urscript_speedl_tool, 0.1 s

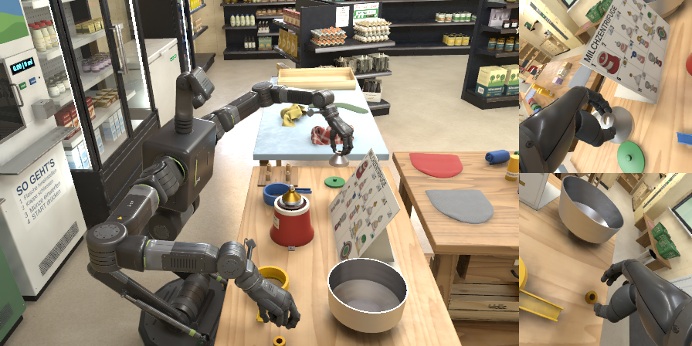R 11 840 770, 0 100 0, 97 0 -25, 44, tips 15 17 124, 24 76 126, 7 77 125, -10 40 66, -21 39 60. L 295 723 1527, 0 100 1, -69 0 73, 27, tips 15 -24 124, 24 -65 125, 7 -67 126, -10 -42 56, -22 -42 51. Base. Camera 922, -2 47 88, 100 4 0

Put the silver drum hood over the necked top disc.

speedl(in_tool([-0.008, 0.003, 0.075, 0.00, 0.00, 0.00]), a=5) # right
rq_move(139) # right
set_thumb([0.000, 0.000, 0.000]) # right
set_index([0.000, 0.000, 0.000]) # right
set_middle([0.000, 0.000, 0.000]) # right
set_ring([0.000, 0.000, 0.000]) # right
set_little([0.000, 0.000, 0.000]) # right
speedl(in_tool([0.209, -0.049, -0.106, -0.02, 0.02, 0.48]), a=5) # left
rq_move(223) # left
set_thumb([0.000, 0.000, 0.000]) # left
set_index([0.000, 0.000, 0.000]) # left
set_middle([0.000, 0.000, 0.000]) # left
set_ring([0.000, 0.000, 0.000]) # left
set_little([0.000, 0.000, 0.000]) # left
set_base([0.000, 0.000, 0.00])
